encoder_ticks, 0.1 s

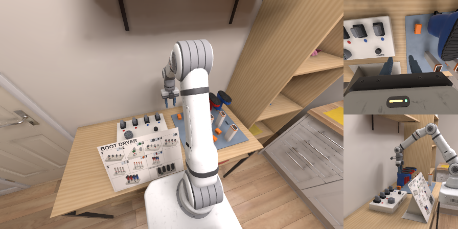R joints 4 30 98 0 58 -4, 584 -42 238, -11 0 -99, 0 -100 0, 44. Torso joints 581. Base. Head -17 47. Camera 0 127 792, 65 -20 -73, -29 -96 0
2099,2393,3159,2044,2710,1999,44,581,0,0,2048,1855,2583

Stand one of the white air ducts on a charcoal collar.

2157,2351,3233,2040,2659,1944,44,581,0,0,2048,1855,2583
